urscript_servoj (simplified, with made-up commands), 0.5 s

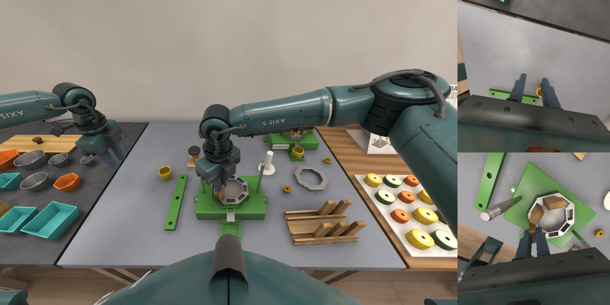R joints 98 11 -103 99 -84 78 42, 394 24 134, -1 0 -100, 70 -71 0, 11. L joints 105 61 -112 95 -83 81 -59, 476 355 151, 0 0 -100, 100 -1 0, 31. Torso joints 442. Base. Head 0 43. Camera 112 0 526, 73 0 -68, 0 -100 0
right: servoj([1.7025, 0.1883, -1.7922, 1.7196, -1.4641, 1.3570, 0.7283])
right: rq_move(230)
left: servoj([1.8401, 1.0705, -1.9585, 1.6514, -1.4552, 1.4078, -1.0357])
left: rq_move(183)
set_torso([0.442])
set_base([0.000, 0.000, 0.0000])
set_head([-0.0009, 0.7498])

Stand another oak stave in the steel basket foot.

right: servoj([1.6969, 0.1798, -1.7999, 1.7125, -1.4699, 1.3576, 0.7303])
right: rq_move(200)
set_base([0.000, 0.000, 0.0002])
